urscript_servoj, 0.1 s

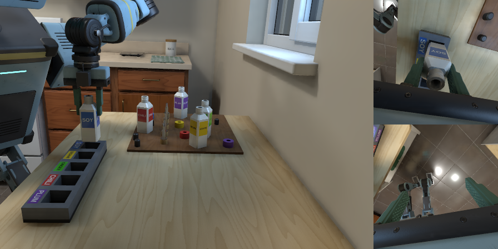R joints 153 62 -78 124 -56 112 -110, 359 -279 1041, 0 0 -100, 0 -100 0, 110. L joints -14 142 64 128 118 -73 28, 386 148 919, -1 0 -100, 77 64 -1, 43. Torso joints 293. Base. Camera 1062 -317 1153, -56 76 -32, 80 60 4
servoj([2.6664, 1.0862, -1.3604, 2.1640, -0.9796, 1.9506, -1.9214]) # right
rq_move(0) # right
servoj([-0.2466, 2.4829, 1.1164, 2.2289, 2.0573, -1.2765, 0.4885]) # left
rq_move(155) # left
set_torso([0.293])
set_base([0.000, 0.000, 0.0000])

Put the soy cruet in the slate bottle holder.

servoj([2.6644, 1.0884, -1.3611, 2.1655, -0.9810, 1.9489, -1.9229]) # right
servoj([-0.2935, 2.4741, 1.1310, 2.2360, 2.0207, -1.2696, 0.5132]) # left
rq_move(186) # left
set_base([0.000, 0.000, -0.0001])
